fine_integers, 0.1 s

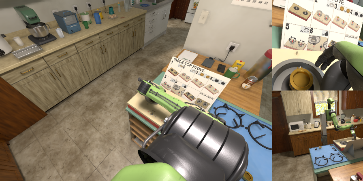R 361 -510 987, 16 -16 -97, -44 -90 8, 70, tips 15 4 124, 23 89 126, 7 90 126, -10 40 66. Base. Head -45 50. Camera 105 -55 1632, 46 -45 -77, -71 -71 0
36102,-51047,98738,29289,-6653,2972,7038,1543,409,12437,2346,8935,12558,674,8959,12567,-994,4045,6593,0,0,0,-7829,8712

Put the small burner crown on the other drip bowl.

36099,-51039,98744,29296,-6653,2974,6997,1549,360,12442,2341,8930,12558,673,8942,12567,-1047,4088,6558,3,0,160,-7824,8713
